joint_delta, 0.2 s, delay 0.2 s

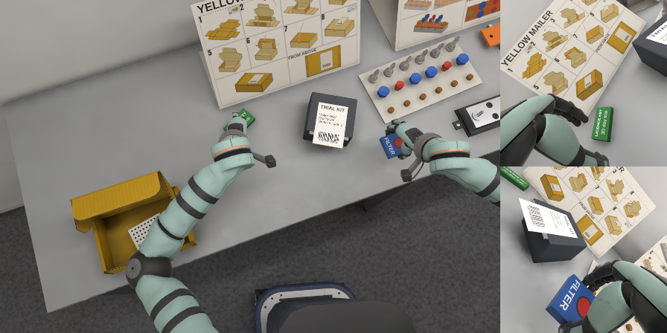R joints 54 55 -46 108 70 -83 69, 543 -180 939, 1 0 -100, 97 25 1, 51, tips 13 8 105, 18 71 105, 3 72 105. L joints 52 46 -32 101 70 -100 75, 577 203 969, 1 -1 -100, -100 3 -1, 52, tips 13 -9 106, 18 -72 106, 3 -77 106. Torso joints 260. Base. Camera 230 204 1932, 27 -2 -96, -8 -100 0

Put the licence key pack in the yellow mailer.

R460643576644646568339486t501518498i499488499m500492499 L591336448207322465721515t500510499i500492499m500499500 B500500500
